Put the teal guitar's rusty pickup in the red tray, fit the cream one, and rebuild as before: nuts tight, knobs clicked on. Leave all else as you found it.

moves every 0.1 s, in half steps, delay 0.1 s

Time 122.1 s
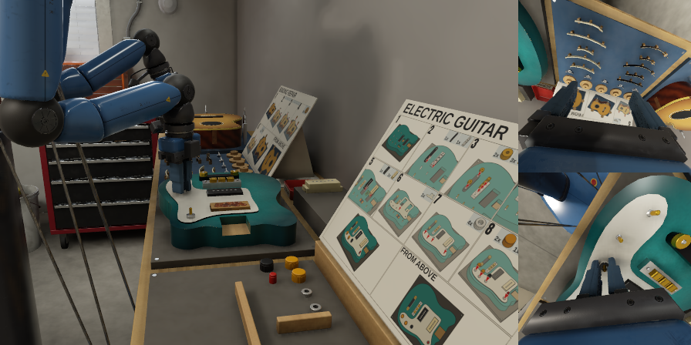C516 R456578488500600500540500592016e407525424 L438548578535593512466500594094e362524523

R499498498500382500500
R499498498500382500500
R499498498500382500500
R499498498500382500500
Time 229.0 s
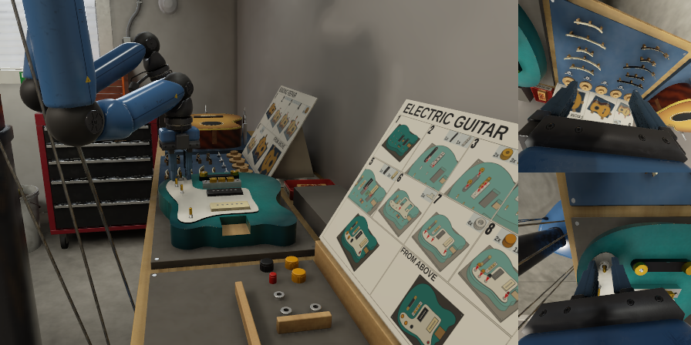C516 R450579513500600500588500547027e418529441 L438550578535593512466500594094e361526523

R500500500500386500500
R500498500500386500500
R500500500500386500500
R500500500500386500500
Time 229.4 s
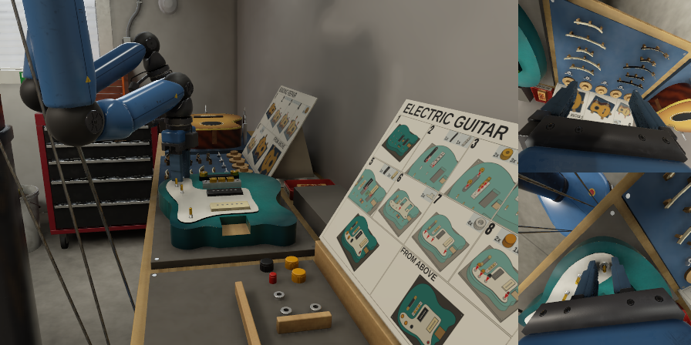C516 R450579513500600500521500598027e418529441 L438550578535593512466500594094e361526523

R499500498498386501500
R499498498498386501500
R500498500500386500500
R501500502500386500500
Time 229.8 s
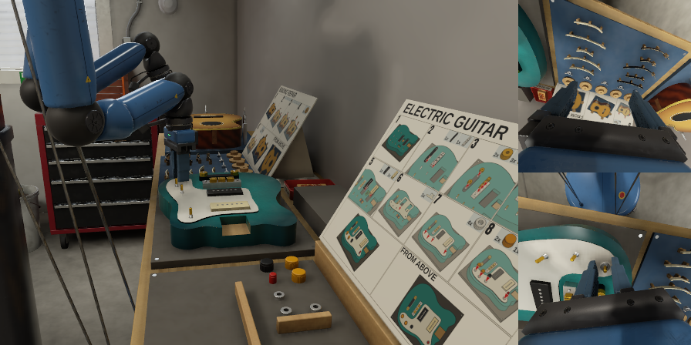C516 R450579513500600500438500579027e418529441 L438550578535593512466500594094e361526523

R500500500500386500500
R498500501500388500500
R500500500500388500500
R500500500500386500500
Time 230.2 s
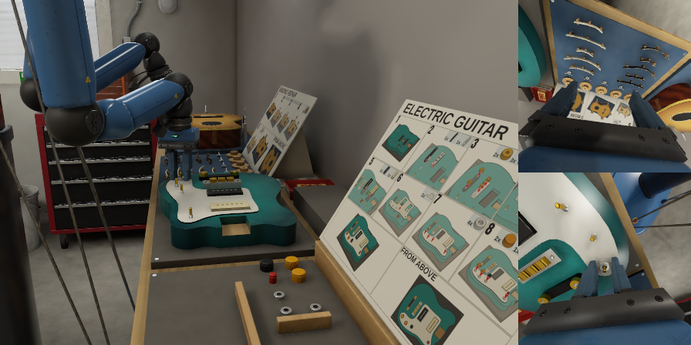C516 R450579513500600500400500504027e418529441 L438550578535593512466500594094e361526523

R500498500500386500500
R500498500500386500500
R500500500500386500500
R500500500500386500500
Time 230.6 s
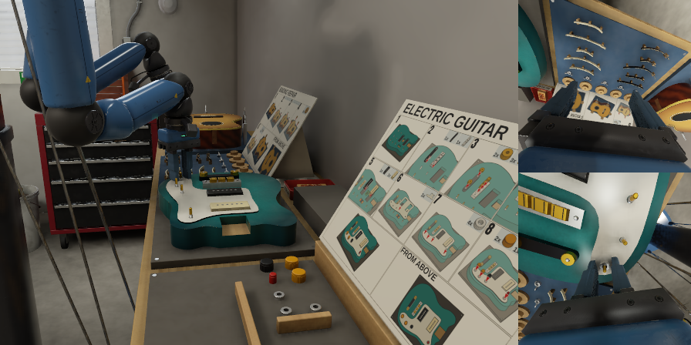C516 R450579513500600500432500426027e418529441 L438550578535593512466500594094e361526523

R500500500500394500481
R500500500500434500500
hold
hold
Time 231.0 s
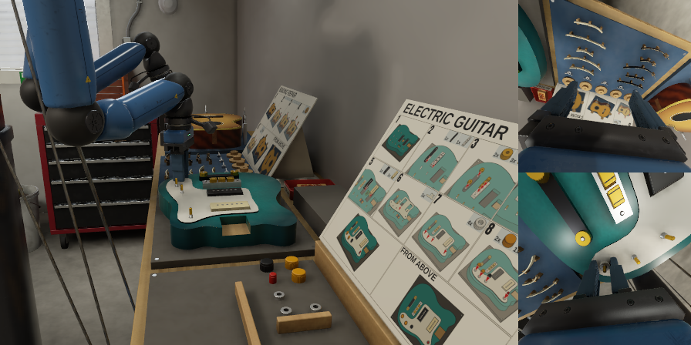C516 R450579513500600500488500401018e418529441 L438550578535593512466500594094e361526523

hold
hold
R500498500500508500500
R500498500500548500500
R500498500500592500500
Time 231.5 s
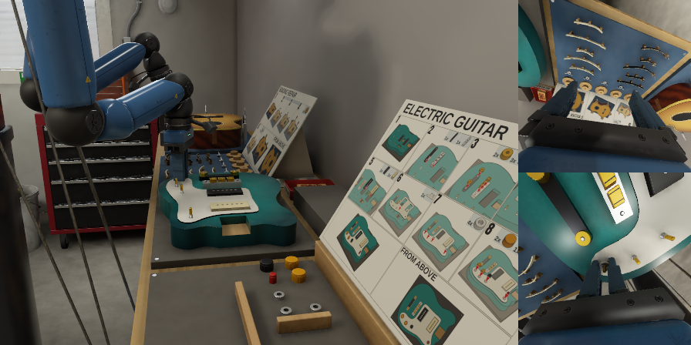C516 R450579513500600500485500401017e418529441 L438550578535593512466500594094e361526523

R500498500500610500500
R500498500500612500500
R500498500500614500500
R500498500500614500500
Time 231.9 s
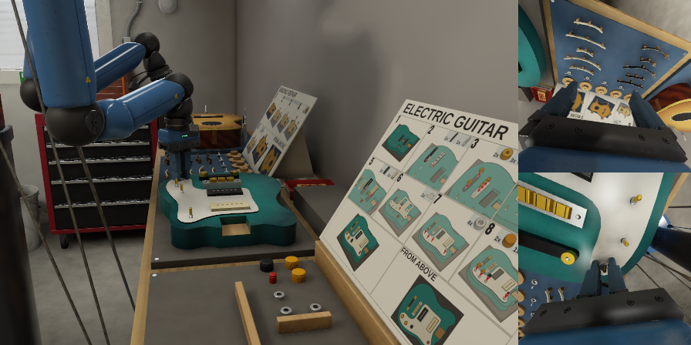C516 R450579513500600500421500439017e418529441 L438550578535593512466500594094e361526523

R500498500500614500500
R500498500500614500500
R500498500500614500500
R500498500500614500500
